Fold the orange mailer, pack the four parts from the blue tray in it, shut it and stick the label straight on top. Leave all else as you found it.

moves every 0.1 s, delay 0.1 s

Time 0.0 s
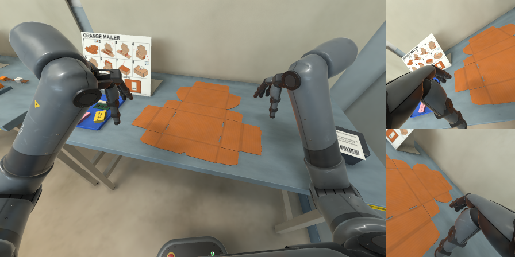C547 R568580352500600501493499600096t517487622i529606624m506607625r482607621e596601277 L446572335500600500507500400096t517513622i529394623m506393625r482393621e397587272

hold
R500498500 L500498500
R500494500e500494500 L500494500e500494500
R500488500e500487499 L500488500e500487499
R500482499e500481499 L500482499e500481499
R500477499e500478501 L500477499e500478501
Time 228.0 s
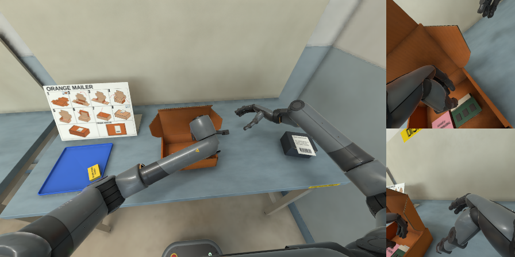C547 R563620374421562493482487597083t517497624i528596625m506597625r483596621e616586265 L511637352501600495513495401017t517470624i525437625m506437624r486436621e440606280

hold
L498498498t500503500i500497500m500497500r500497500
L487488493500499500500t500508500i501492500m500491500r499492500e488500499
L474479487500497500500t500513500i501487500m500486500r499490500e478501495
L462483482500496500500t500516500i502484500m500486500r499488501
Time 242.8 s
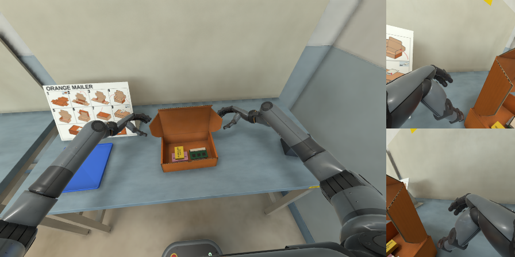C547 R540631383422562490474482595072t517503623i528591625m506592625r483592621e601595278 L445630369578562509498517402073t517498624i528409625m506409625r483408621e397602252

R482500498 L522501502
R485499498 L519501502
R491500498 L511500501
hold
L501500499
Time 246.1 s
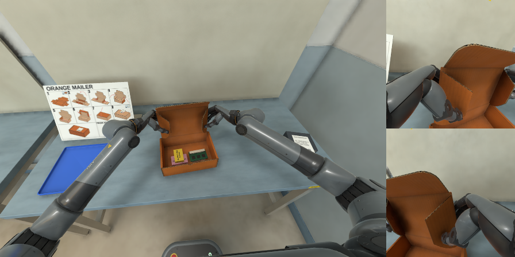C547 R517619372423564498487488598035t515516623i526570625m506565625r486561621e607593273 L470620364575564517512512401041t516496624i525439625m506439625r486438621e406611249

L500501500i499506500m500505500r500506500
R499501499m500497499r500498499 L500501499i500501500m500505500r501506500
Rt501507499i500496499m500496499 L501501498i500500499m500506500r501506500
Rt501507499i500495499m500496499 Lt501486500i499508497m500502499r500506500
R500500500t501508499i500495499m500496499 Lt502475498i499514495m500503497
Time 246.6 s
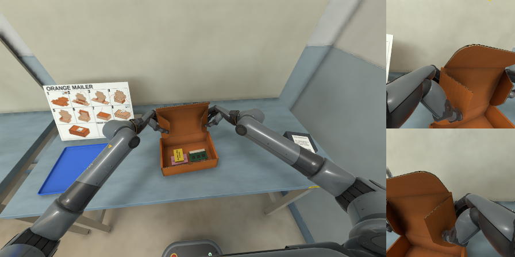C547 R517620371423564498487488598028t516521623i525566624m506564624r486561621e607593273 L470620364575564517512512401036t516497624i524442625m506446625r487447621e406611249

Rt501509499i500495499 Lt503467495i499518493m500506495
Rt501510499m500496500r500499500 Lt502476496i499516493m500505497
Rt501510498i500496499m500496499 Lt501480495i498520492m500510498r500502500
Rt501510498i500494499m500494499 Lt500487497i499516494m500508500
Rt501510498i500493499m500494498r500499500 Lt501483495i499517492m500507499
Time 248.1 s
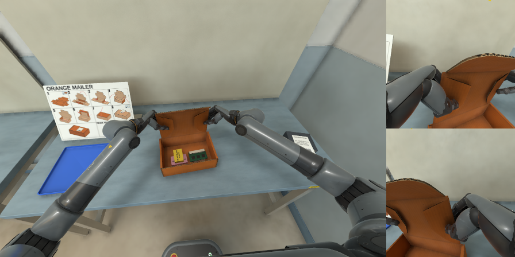C547 R517620372423564498488488598001t516536622i524553623m506553623r487556620e607593273 L471619364575564517513512401003t516475623i523455623m506457623r487452621e406611249

Rt500507498i500496499m500496499 Lt500486497i499507497m500504498
R501501500t500501500i500500499m500500499 L498501501t500499500i500501500m500501500
R502501499t500499500i500501500m500501500r500501500 L497501500t500501500i500499500m500499500r500499500
R504501499t500499500i500502500m500502500r500502500 L496501498t500501500i500499501m500498500r500498500
R506500498t500499499i500502499m500502499r500503500e506494498 L494501496t500501499i500497501m500497500r500497500
R508499498t500499499i500502499m500502499r500503500 L493500495t500501500i500497501m500497500r500496500
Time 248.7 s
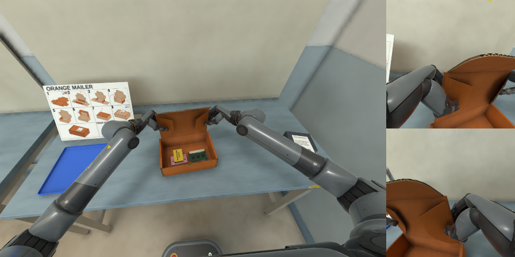C547 R519620371423564498488488598009t516531623i524557624m506557624r486558620e609592272 L469620363575564517513512401010t517479623i524452624m506454623r487451621e405611247

R509498498t500493500i501509500m500507499r499509501 L492498495t500504500i501488500m500487501r499490500
R511497499t501485501i502517501m500515500r499513501 L490496495t500508500i502478499m500476501r498479501
R515495500t501477500i502521500m500519500r499517501 L485495495t500513500i503468497m500470501r498477501
R521493501t501479500i502523500m500518501r498518501 L479493494t501518499i502475499m500477500r498479500
R528490503t500483500i502518500m500517501r498520500 L473490493t501518499i502482501m500485500r499487499
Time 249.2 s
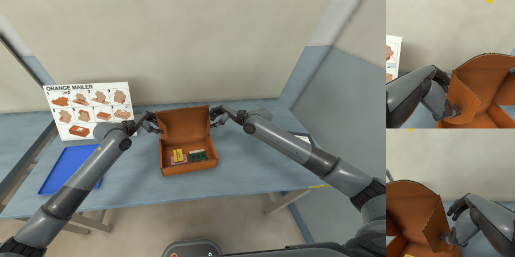C547 R525618371423564498488488598047t517513623i526577624m506574624r485574621e612589271 L463618360575564517513512402049t517491623i526425623m506426625r485428622e402609245

R535488504t500485501i501515501m500519501r498519500 L466488491t500515500i501488502m500485500r499484499
R531489504t500487500i501514501m500520500r498518499 L469489492t500513499i501489501m500483500r499484500
R516494502t500487498i501514499m500519499r499514500 L484494495i501485500m500481500r498482499
Li501486499m500485500r499486500
Rm500506500r499506500
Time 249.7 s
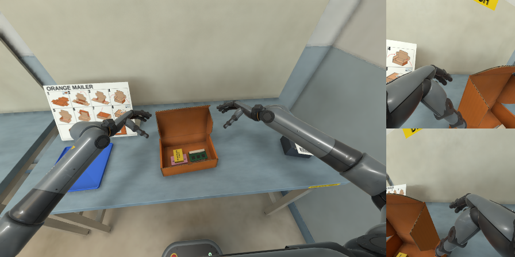C547 R538614372423564499488487598096t517490623i529604624m506604625r482603621e617582268 L451614357575564517513512402096t517513622i528400625m506399625r483402621e393602239

Li500496499r499494500
Lr500496500
hold
R500498499501499500500
R500487499505496496500
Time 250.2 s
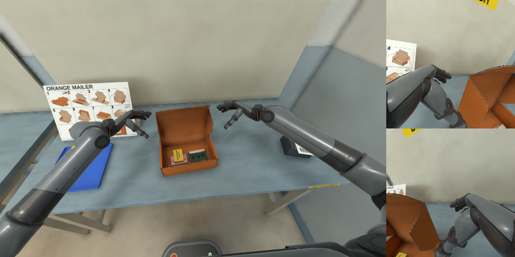C547 R538614372423564498488488598096t517487622i529606624m506607625r482607621e617582268 L451614357575564517513512401096t517513622i529394623m506394625r482393621e393602239

R500475498509492492500
R500467497511490491500
R499465496512490490500
R499465497512490490500e504482505
R499465497512490490500
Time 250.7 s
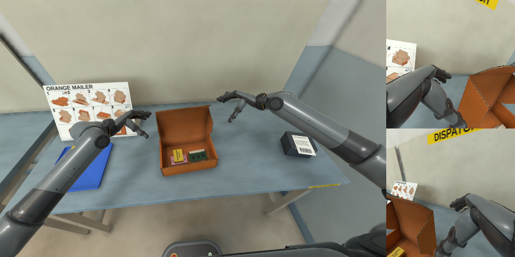C547 R539599371434575500470473592096t517487622i529606624m506607625r482607621e619576269 L451614357575564517513512401096t517513622i529394623m506394625r482393621e393602239

R495467497512490490500
R489470497512489490500 L500500500500501501500
R476473498512490490500 L496502501501506504500
R463478498512490490500 L492504502502512507500
R452484498511490491500 L490504502502515508500
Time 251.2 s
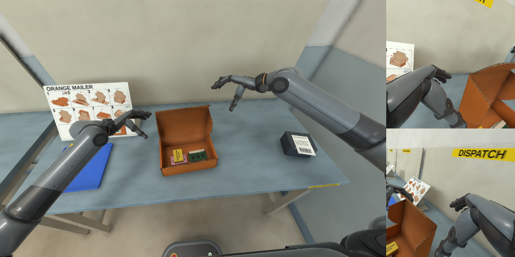C547 R531583370449586508447462576096t517487622i529606624m506607625r482607621e618570274 L449615357573567513506513401096t517513622i529394623m506394625r482393621e392601240

R447487499510492491500 L489504502502516509500
R446488499510492492500 L490504502501516509500
R447489498511492492500 L491503501501515509500
R448491497510492493500 L491503501502515509500
R450494495509493493500 L491504501502516509500
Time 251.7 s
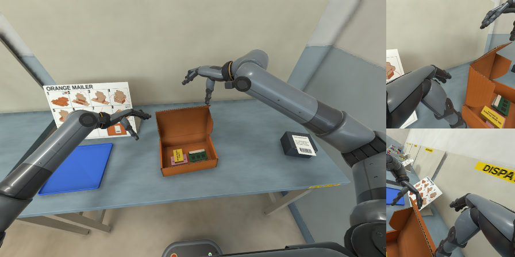C547 R503577369462591518429459558096t517487622i529606624m506607625r482607621e606570290 L444617357563578495475515404096t517513622i529394623m506393625r482393621e388593249

R458501492506495495500 L491504501502516509500
R468509489503497498500 L491504501502515509500
R477514486502498500500 L492503501502515509500
R483516482501498501500 L493503501502516509500
R493514478501496502500 L493504501502516509500
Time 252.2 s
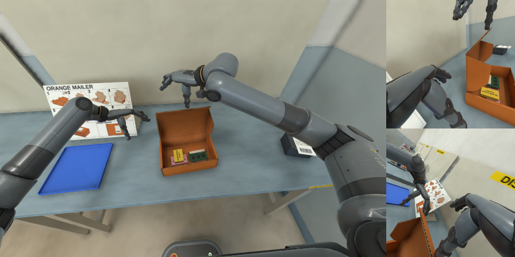C547 R484580364466592522423460549096t517487622i529606624m506607625r482607621e594573299 L438620357545587482445512417096t517513622i529394623m506393625r482393621e390589258

R500512475501494502500 L492505501502515509500
R504511475501494502500e515504487 L492504500502515509500
R504511475500493502500t501500500 L494504501502516509500
R504511475500493502500 L503507504503516509500
R504511475501493502500 L515512508503516508500
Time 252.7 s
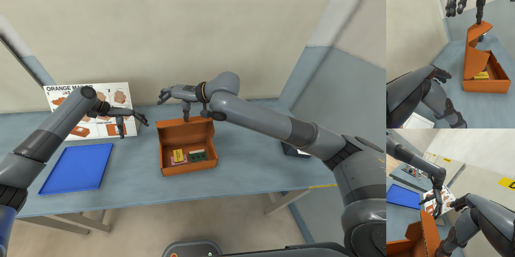C547 R484587351461590519419456540096t516488622i529606624m506607625r482607621e599577294 L434623358524594475422504438096t517513622i529394623m506393625r482393621e393585268

R504513476501492503500 L527515512504515506500
R504516477500492503500t501498500 L537517516504513504500
R504518477500491503500 L542518517504512502500
R504518478500492503500t501498499 L543518516505512502500
R505518482501496502500 L541517514505511502500
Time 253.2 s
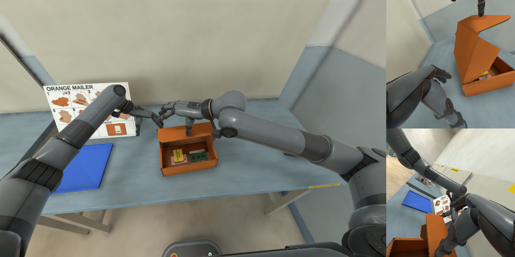C547 R486596336453587514416451525096t517487622i529606624m506607625r482607621e608579284 L453634366509597478407500463096t517513622i529394623m506393625r482393621e409586284

R506517487502502501500 L538516512504509502500
R506515494503509499500 L534516508502505501500
R506513500504515498500 L532515505501502500500
R506514501504513498500t500498500 L529515503501501500500
R504517498505508499500 L528515502
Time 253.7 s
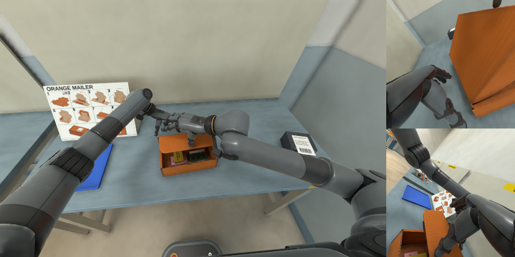C547 R489604333458587526420451535096t518488622i529606624m506607625r482607621e608591274 L472642371506598481404500472096t517513622i529394623m506393625r482393621e423587291

R502520495505502498500t499498499 L527515501
R501522492504496498500t498498499 L525513500
R500521492503494498500 L520510499
R500518494503495498500 L515508498
R500511496502496499500t497499499 L512505497
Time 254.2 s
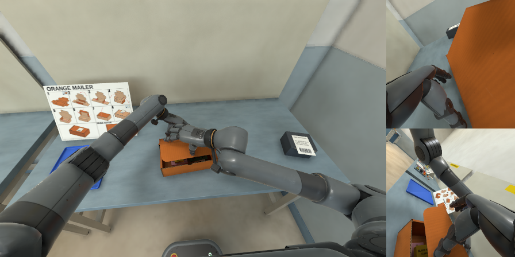C547 R490613329460587530417452529096t519486622i529606624m506607625r482607621e608595269 L483648370505598481404500472096t517513622i529394623m506393625r482393621e429589293

L510504497
R500501501t498501500 L506503498
R500501501500500500500t498500500
Rt498499499
Rt498497498
R500501501t498496498
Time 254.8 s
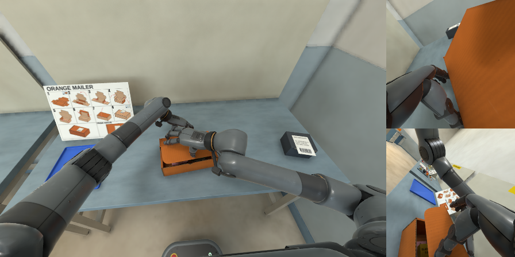C547 R490615329460587530416452527096t517485620i529606624m506607625r482607621e609594269 L487650370506598482404500471096t517513622i529395624m506393625r482393621e431590292

R499505502501498500500
R498509503501497499500t498498499
R498511504501496499500t498500499 Li500498499
R497512504502496499500
R497513505502495499500
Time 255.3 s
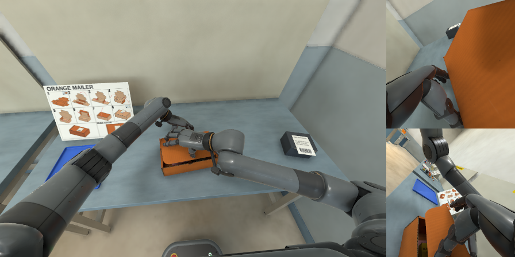C547 R489619330460587529415453523096t517482619i529606624m506607625r482607621e609593271 L487650370506598482404500471096t517513622i529395624m506393625r482393621e431590292

R497511506503494499500t498501500
R497510508503493499500
R496509509503493498500
R498506507503495499500t497502501 Li500496499
hold
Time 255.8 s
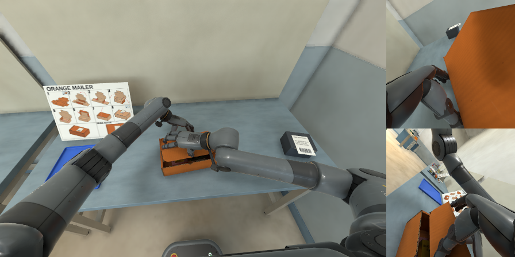C547 R487624333460587529412455512096t518481618i529607623m506607625r482607621e607588277 L487650370506598482404500471096t517513622i529396624m506393625r482393621e431590292

Rt496502501 Li500496498
hold
hold
R500504499501498499500t496502500 Li500498500
R500508496502496499500 Li500498500
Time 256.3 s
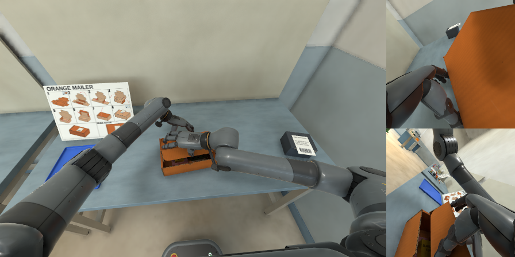C547 R487624333459587529412455511096t517482619i529607623m506607625r482607621e608588278 L487650370506598482404500471096t517513622i529393623m506393625r482393621e431590292

R501511494502495499500i500498501 Li500499500
R501512492502495498500
R500511491503494498500
R500510491503494498500
R500506494502496498500
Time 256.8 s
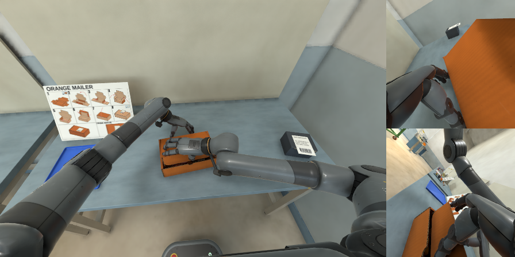C547 R487630329458586529410456502096t517482618i529607623m506607625r482607621e609585278 L487650369506598482404500472096t517513622i529393623m506393625r482393621e431590292

hold
hold
Li500500499
R499500499500499498500t496502501i500497501
R499502499496500496500
R498503500490502493500t495502500
